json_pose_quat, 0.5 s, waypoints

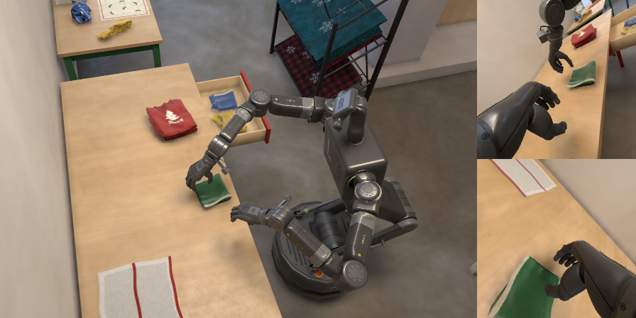R 665 -33 871, -12 -4 -99, 96 26 -12, 53, tips 14 13 124, 21 81 126, 4 81 125, -13 82 122, -28 84 109. L 527 183 922, 17 -17 -97, -71 66 -24, 39, tips 15 -20 124, 21 -74 125, 4 -74 125, -13 -75 122, -28 -77 109. Base. Camera 788 1008 2383, -16 -60 -78, -98 18 6
{"right": {"position": [0.665, -0.033, 0.871], "rotation": [0.034, -0.608, -0.792, 0.050], "gripper": 0.053, "thumb": [0.014, 0.013, 0.124], "index": [0.021, 0.081, 0.126], "middle": [0.004, 0.081, 0.125], "ring": [-0.013, 0.082, 0.122], "little": [-0.028, 0.084, 0.109]}, "left": {"position": [0.527, 0.183, 0.922], "rotation": [0.047, -0.397, 0.910, -0.112], "gripper": 0.039, "thumb": [0.015, -0.020, 0.124], "index": [0.021, -0.074, 0.125], "middle": [0.004, -0.074, 0.125], "ring": [-0.013, -0.075, 0.122], "little": [-0.028, -0.077, 0.109]}, "base": [0.000, 0.000, 0.000]}

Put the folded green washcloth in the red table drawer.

{"right": {"position": [0.618, -0.046, 0.873], "rotation": [-0.050, -0.608, -0.790, -0.066], "gripper": 0.062, "thumb": [0.015, 0.007, 0.125], "index": [0.021, 0.086, 0.126], "middle": [0.004, 0.086, 0.125], "ring": [-0.013, 0.087, 0.122], "little": [-0.028, 0.089, 0.109]}, "left": {"rotation": [0.047, -0.398, 0.910, -0.111], "gripper": 0.040}}
